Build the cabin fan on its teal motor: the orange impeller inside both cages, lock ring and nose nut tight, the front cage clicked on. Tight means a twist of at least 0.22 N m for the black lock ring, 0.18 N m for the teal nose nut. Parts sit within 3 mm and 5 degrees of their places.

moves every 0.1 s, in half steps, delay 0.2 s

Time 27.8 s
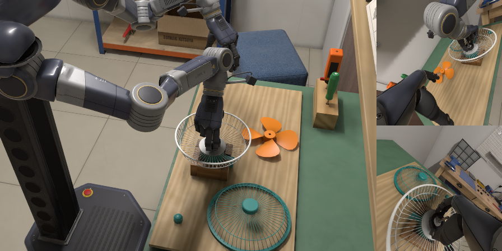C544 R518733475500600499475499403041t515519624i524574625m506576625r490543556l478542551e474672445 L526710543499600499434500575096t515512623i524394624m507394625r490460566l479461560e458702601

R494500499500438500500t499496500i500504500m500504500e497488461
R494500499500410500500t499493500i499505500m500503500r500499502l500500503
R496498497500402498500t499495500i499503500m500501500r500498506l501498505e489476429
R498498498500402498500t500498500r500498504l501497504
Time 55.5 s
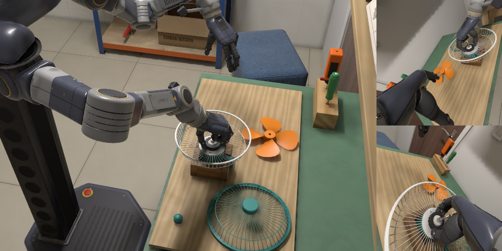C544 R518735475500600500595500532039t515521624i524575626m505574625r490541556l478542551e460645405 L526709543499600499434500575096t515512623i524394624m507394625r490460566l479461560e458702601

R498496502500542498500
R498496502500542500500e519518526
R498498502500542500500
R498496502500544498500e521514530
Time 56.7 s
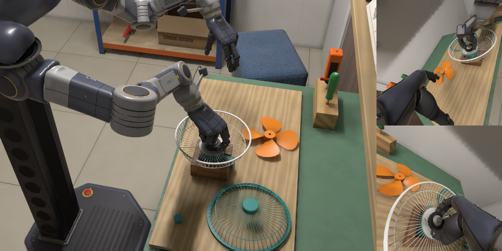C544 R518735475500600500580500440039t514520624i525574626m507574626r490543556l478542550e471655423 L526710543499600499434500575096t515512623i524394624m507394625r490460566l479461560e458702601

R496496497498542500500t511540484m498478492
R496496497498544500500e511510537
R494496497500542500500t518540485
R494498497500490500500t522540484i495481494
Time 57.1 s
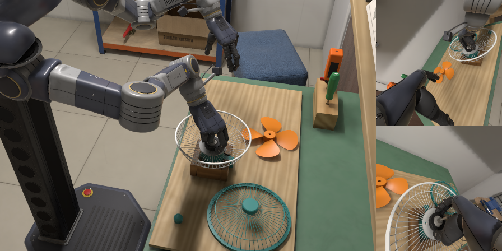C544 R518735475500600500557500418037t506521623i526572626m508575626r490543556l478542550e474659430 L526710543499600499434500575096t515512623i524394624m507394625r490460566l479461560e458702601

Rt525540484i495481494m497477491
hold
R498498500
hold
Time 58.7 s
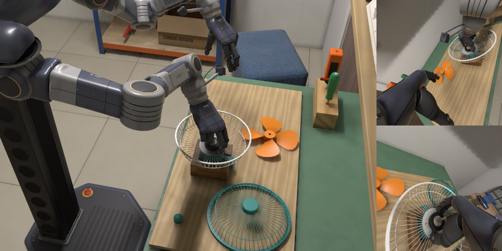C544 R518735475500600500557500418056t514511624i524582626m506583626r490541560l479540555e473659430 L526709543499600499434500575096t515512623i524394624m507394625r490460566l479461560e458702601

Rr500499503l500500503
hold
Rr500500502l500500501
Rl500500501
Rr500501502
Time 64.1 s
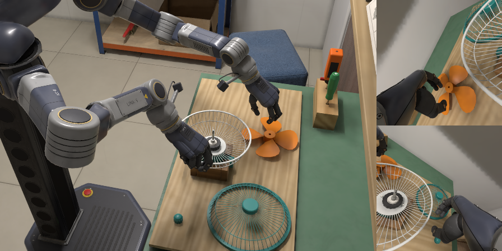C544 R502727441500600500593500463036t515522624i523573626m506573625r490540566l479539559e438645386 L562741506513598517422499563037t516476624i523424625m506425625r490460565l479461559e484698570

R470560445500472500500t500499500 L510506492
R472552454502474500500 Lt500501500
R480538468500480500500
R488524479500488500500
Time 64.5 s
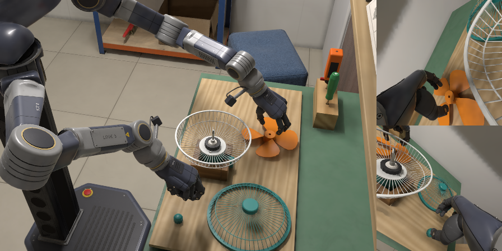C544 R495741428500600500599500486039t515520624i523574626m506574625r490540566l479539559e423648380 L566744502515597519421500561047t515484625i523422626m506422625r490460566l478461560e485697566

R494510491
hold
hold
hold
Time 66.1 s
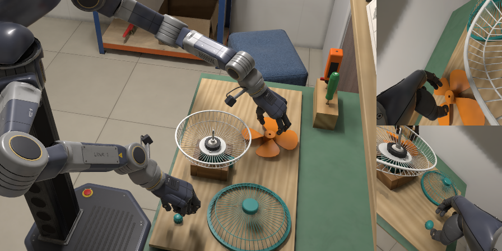C544 R493747424500600500600500494039t515520624i523574626m506574625r490540566l479539559e421652379 L566746502515597519421500561048t515484625i523422626m507421625r490460566l478461560e485698566

R496534501t500512500i500487500m500488500e504532503 L500528502t500488500i500513500m500512500
R498526502m500488500e506524503 L498522502t500488500m500512500
R498514502t500503499i500498499m500499499e504516503 L498512502t500497499i500502499m500501499
R498504502t501509497i500496498m500497498r500500498l500500499e502504500 Lt501491498i499502499m500500499r500499498l501500498
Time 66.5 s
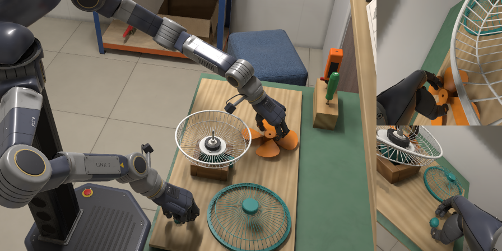C544 R493755424500600500600500494024t515527624i523566626m506566625r490540566l479539559e421660379 L566753502515597519421500561034t515478625i524430626m507429625r490460566l478461560e484699565

Rt502516495i499492497m500495497r500500497l500500497 Lt502483496i499506498m500504498r500500497
Rt502518494i499490497m500491497l501500497 Lt502481495i499509498m499508498l501500497
Rt502517495m500493498r500500497 Lr500500497
Ri498490497r500500497l501501498 Lt502480495i499510498m499509498r500500497l501500497
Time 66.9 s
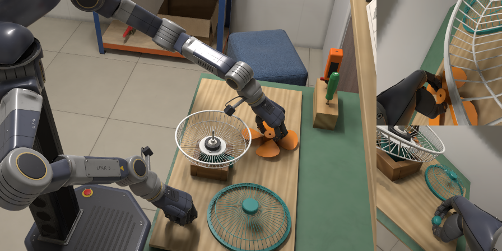C544 R493757424500600500600500494018t515531623i524564625m506563624r490540564l479539558e421660379 L566753502515597519421500561032t515476624i523430625m507429624r490460564l479461558e484700565

Rl500500498 Lr500500497
Rr500500497l500500498 Lr500500497l500500498
Rl500500498 Lr500499497l500500498
Rr500501497l500501498
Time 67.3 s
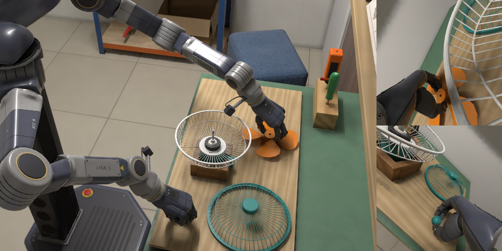C544 R493757424500600500600500494017t515531623i523564625m507563624r490540561l479540555e421660379 L566753502515597519421500561031t515476624i523431625m506430625r490460560l479461555e484700565

Lr500499498l500499498
hold
Rr499501498l500501498
Re486522499 Lr499499499l500499499
Re464544497
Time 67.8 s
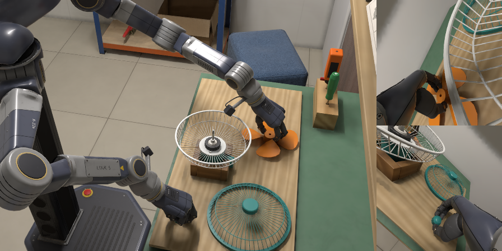C544 R493757424500600500600500494017t515531623i523564625m507563624r490541557l479541552e421660379 L566753502515597519421500561031t515476624i523431625m506430625r491459557l479460552e484700565

Rr500502499e455554500
Re456560506 Lr500498499l500499499
Re455562510
Re458564517
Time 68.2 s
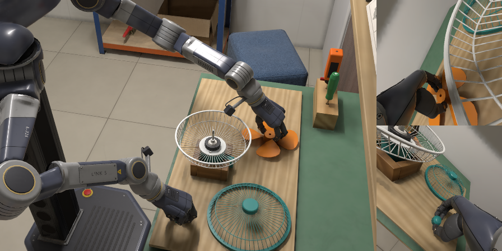C544 R493757424500600500600500494017t515531623i523564625m507563624r490543556l478541551e412671379 L566753502515597519421500561031t515476624i523431625m506430625r490458556l478459551e484700565

Re459564521
Re460566527
Re463568534
Re466568538
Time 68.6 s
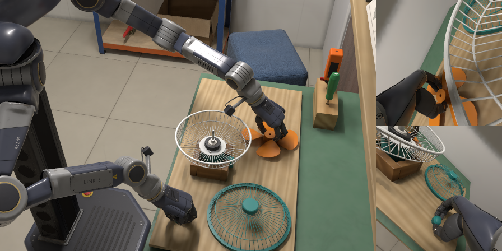C544 R493756424500600500600500494017t515531623i523564625m507563624r490543556l478541551e402686384 L566753502515597519421500561031t515476624i523431625m506430625r490457556l478458551e484700565

Re469568545
Re472566552
Re477564557
R500490502e488546542 L499492504
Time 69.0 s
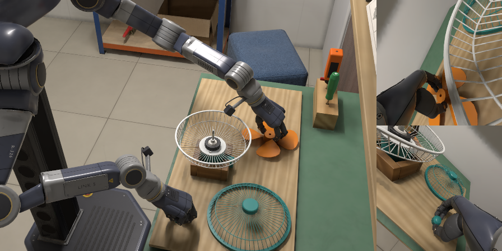C544 R493756424500600500600500494017t515531623i523564625m507563624r490543556l478541551e394701394 L566753502515597519421500561031t515476624i523431625m506430625r490457556l478458551e484700565

R500474502e499516514 L499472504
R499452494500494500500 L498444502
R501430484500484500500 L496420499
R502416476500476500500 L494402497
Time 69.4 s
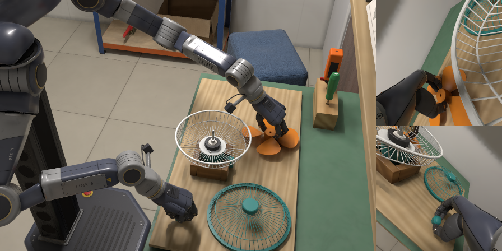C544 R493751423500600500600500496017t515531623i523564625m507563624r490543556l478541551e393705397 L566748502515597519421500561031t515476624i523430626m506430625r490457556l478458551e484698566

R504408470500472500500 L493392497e527458509
R504402468500470500500 L485394495t501481495
R506402469500470500500 L470400486500502502500
R506408471500472500500 L448418474
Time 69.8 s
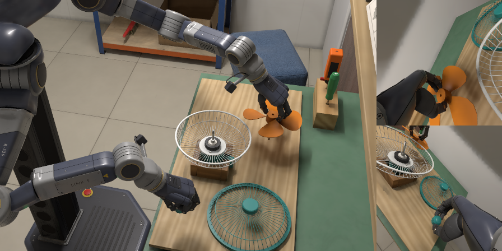C544 R494731416500600500599500516017t515531623i523564625m507563624r490543556l478541551e395690386 L565725501515597519421501561031t515476624i523430626m506430625r490457556l478458551e489691568

R503416474502474500500e517444475 L424444461
R502432480502478500500 L411470453502502500500
R500452488500486500500t501516495i499490497m499493496 L404490449
R501474494500492500500 L402498449e499508475
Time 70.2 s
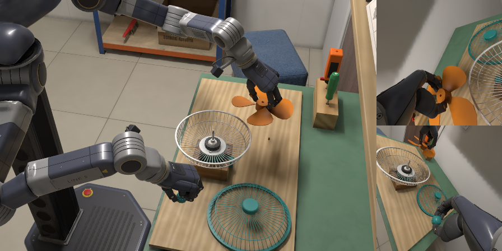C544 R496713410500600500593500536017t515531623i523564625m507563624r490543556l478541551e399679381 L550712493515597519422500562031t515476624i523430626m506430625r490457556l478458551e490689566

R500490498 L404500449500502500500e499506471
L409500452e500508465
L415502455e501506464
L431502465
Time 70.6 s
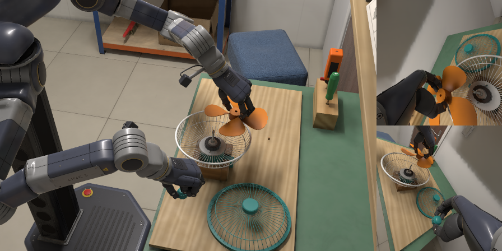C544 R496710409500600500592500539017t515531623i524564625m506562623r490543556l478541551e400677380 L529712481516597519423500563031t515476624i523430626m506430625r490457556l478458551e490691560

L452502477
L472502489
hold
L498500502
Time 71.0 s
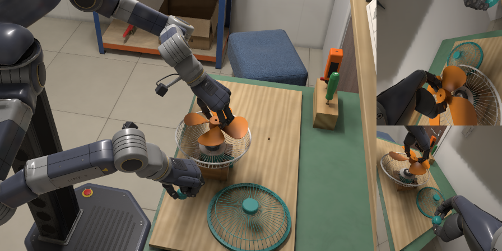C544 R496710409500600500592500539017t515531623i524564625m506562623r490543556l478541551e400677380 L518713475516597519422500563031t515476624i523430626m506430625r490457556l478458551e490692555

hold
L500498502500502500500
hold
hold
hold
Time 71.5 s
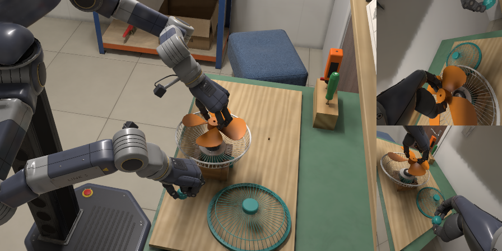C544 R496710409500600500592500539017t515531623i524564625m506562623r490543556l478541551e400677380 L518713474515597519423500564031t515476624i523430626m506430625r490457556l478458551e490692555

L497502504
L495506503501500496500
L495508503
L496508501501500496500
L498510502
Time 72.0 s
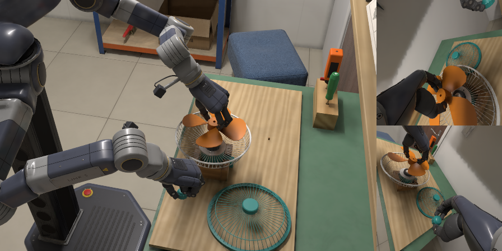C544 R496710409500600500592500539017t515531623i524564625m506562623r490543556l478541551e400677380 L518714475517597519423501564031t515476624i523430626m506430625r490457556l478458551e489693555

Rt503516495m500494498 L498510502
L499510504
L499510504
L499508504
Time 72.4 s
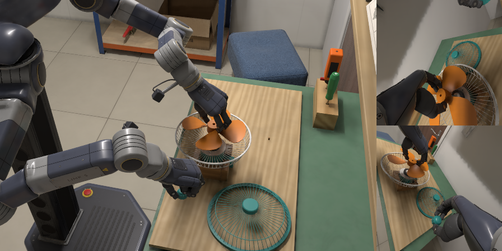C544 R496710409500600500592500539017t515531623i524564625m506562624r490543556l478541551e400677380 L518716474518596520423501564031t515476624i523430626m506430625r490457556l478458551e489694555

L497508504
L498510502
L500510502
L499510504
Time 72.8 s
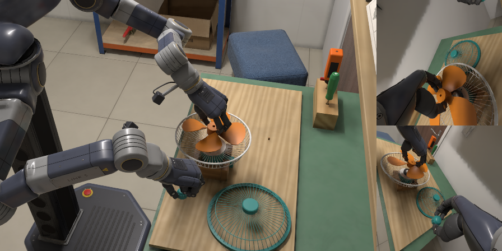C544 R496710409500600500592500539017t515531623i524564625m506562624r490543556l478541551e400677380 L517719475518596520423501564031t515476624i523430626m506430625r490457556l478458551e488695556

L497508504
L498508502
L500510502
L499510504
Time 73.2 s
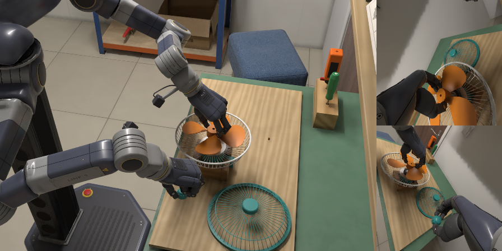C544 R496710409500600500592500539017t515531623i524564625m506562624r490543556l478541551e400677380 L518721475518596520423501564031t515476624i523430626m506430625r490457556l478458551e487696556

L497508504
L498508502
L500510502
L499508504
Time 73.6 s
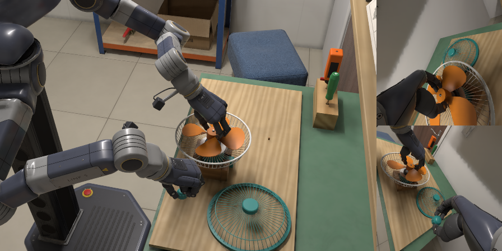C544 R496710409500600500592500539017t515531623i524564625m506562624r490543556l478541551e400677380 L517723475518596520423501564031t515476624i523430626m506430625r490457556l478458551e486698557

hold
hold
hold
hold
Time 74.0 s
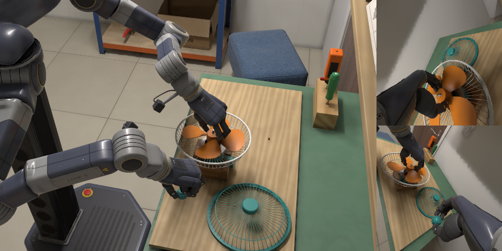C544 R496710409500600500592500539017t515531623i524564625m506562624r490543556l478541551e400677380 L518725475518596520423501564031t515476624i523430626m506430625r490457556l478458551e486698557

hold
R503500519500498500500 L498500502500502500500t501490498i499506499m500505499
R509502536500496500500 L498496502t499500500i500501500m500501500
R517504558500494500500 L499482504t500502500i500498500m500499500
R525504574500490500500e549496501 L500466512498502502500t500503500i500497500m500497500e511482506
R528506587500488500500e562496504 L503460539495504503500t500503500i500496500m500496500
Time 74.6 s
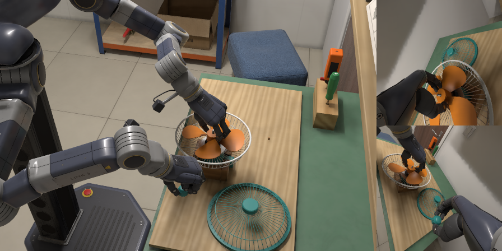C544 R498710414500600500591500541017t515531623i524564625m506562624r490543556l478541551e404678380 L517724475518596520424501564033t514477624i523429626m506429626r490457556l478458551e486698557

R531508595500490498500e566496506 L507464571495504505500t500507500i500493500m500493500r500501502l500501501
R530508597498490498500 L511474594493506507500i500495500m500495500r500504504l501502505
R531506595498488500500 L513482604492506509500r500501505l500501504
R531506595500488500500 L512488608492506509500r500501503l501501506
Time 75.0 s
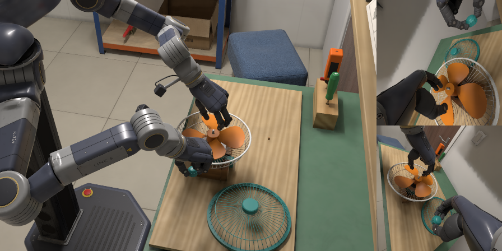C544 R504712433500600500588500548017t515531623i524564625m506562624r490543556l478541551e418676382 L519716485516597516425501567044t514482624i524423626m506423626r490458557l478459551e484698570

R531508593500488498500e578498529 L513488606492508509500r500499505e450512584
R531508593500488498500e577496533 L513486606492508511500l501501504
R530508591500490500500e576498539 L513486606494506511500l500500502
R527506584500490500500t501516495i498489497e568500541 L514488607494506509500r500500502l500500501
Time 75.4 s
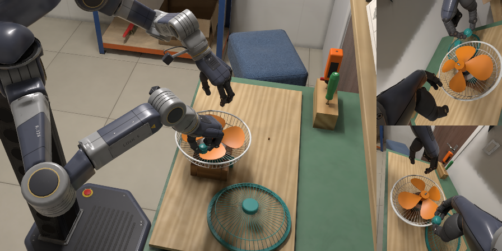C544 R511714454500600500583500556017t515531623i524564625m506562624r490543556l478541551e436676388 L521714508510599509429501571048t515485624i523422626m506422626r490459563l479460558e472701588

R523506572500490498500e556498539 L515488605492506509500
R515504552e539498530 L510488596492506509500r500501501
R508502532500496498500 L509488583495506507500r500501501
R503500515 L507490560497502506500
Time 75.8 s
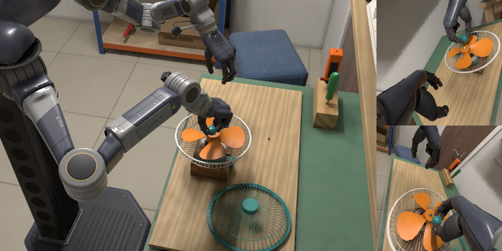C544 R517716472500600500578501562017t514531623i523564625m506562624r490543556l478541551e448675397 L524711532504600502433501574048t515485624i523422626m506422626r490459565l478460559e461702599

R499500504502500500500 L503494539
L501498518500500502500
hold
hold
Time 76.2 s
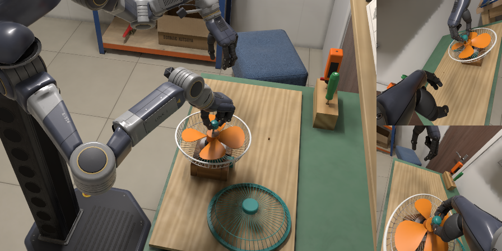C544 R518716475500600500578500563017t514531623i523564625m506562624r490543556l478541551e450676398 L526710544501600499434501575048t515485624i523422626m506422626r490460566l479460559e458701602

hold
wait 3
R496498497 L496498497
hold
hold
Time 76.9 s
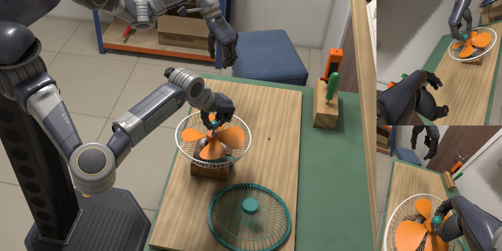C544 R518716475500600500578500563017t514531623i523564625m506562624r490543556l478541551e449676398 L526710544500600499434500575048t515485624i523422626m506422626r490460566l479460559e458701602

hold
R497504495
R495508493
R495510495
R496510499
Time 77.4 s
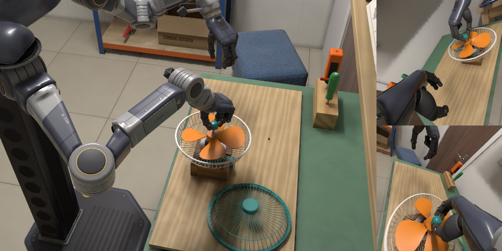C544 R518717474500600500578500563017t514531623i523564625m506562624r490543556l478541551e449676397 L526710544500600499434500575048t515485624i523422626m506422626r490460566l479460559e458701602

R498510500
R498510500
R498510500
R498512498t503515496
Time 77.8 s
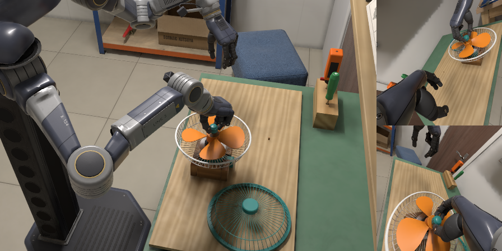C544 R518719474500600500578500563017t514531623i523564625m506562624r490543556l478541551e448678398 L526710544500600499434500575048t515485624i523422626m506422626r490460566l479460559e458701602

hold
R496500497
hold
hold
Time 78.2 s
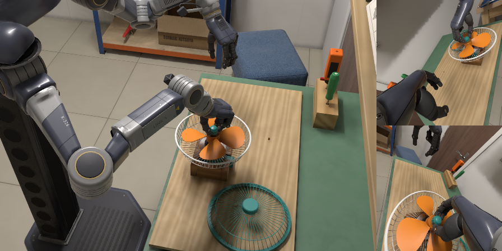C544 R518721474500600500578500563017t515531624i523564625m506562624r490543556l478541551e448679398 L526710544500600499434500575048t515485624i523422626m506422626r490460566l479460559e458701602

hold
R496502497500516500500t503518494i498488496m500493497
R496502499500536500500
R496502499498562500500e513516519
R496502499498584500500
R496502501500594500500
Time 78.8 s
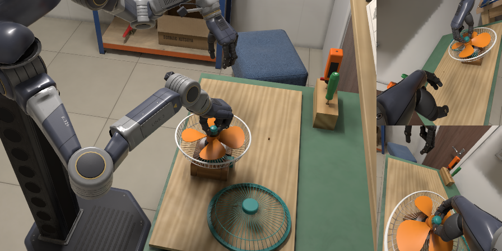C544 R518721474500600500588500547017t515531624i523564625m506562624r490543556l478541551e449680399 L526710544500600499434500575048t515485624i523422626m506422626r490460566l479460559e458701602

R496502501500596500500
R498502502500596500500e554506571
R498502502498594500500
R498500502498594500500
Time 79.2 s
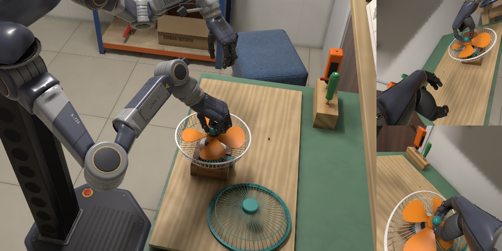C544 R518721475500600501598500479017t515531624i523564625m506562624r490543556l478541551e458684412 L526710544500600499434500575048t515485624i523422626m506422626r490460566l479460559e458701602

R498500502498594500500e542506589
R498502502500588500500e544472571
R498502502500582500500e550420550
R498502502500584502500e550394550
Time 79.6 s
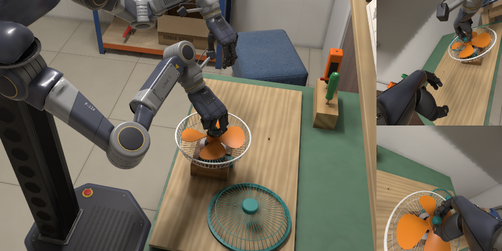C544 R518721475500600500561500421017t514531624i523564625m506563624r490543556l478541551e467682429 L526710544500600499434500575048t515485624i523422626m506422626r490460566l479460559e458701602

R498502500500590502500e538398556
R500500500500578500500t502508498i499494499m500497499e523428551
R500500500500558500500t499500500i500501500m500501500e512460543 L498498498
R498500500502526500500t500498500i500502500m500502500e506474522
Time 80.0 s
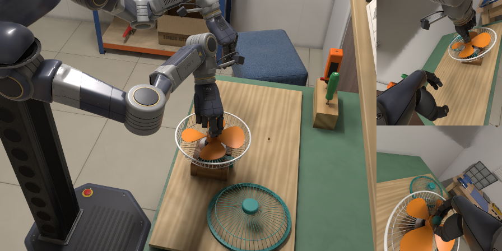C544 R518721475500600499501499400017t514531624i523564625m506563624r490543556l478541551e476662440 L526710544500600499434500575048t515485624i523422626m506422626r490460566l479460559e458701602

R498500498502492500500t501497500i500503500m500502500e501470496
R499500496500454500500t501497500i500503500m500502500e500452478
R499498496500418500500i500502500m500502500e493442460
R496498497500400500500
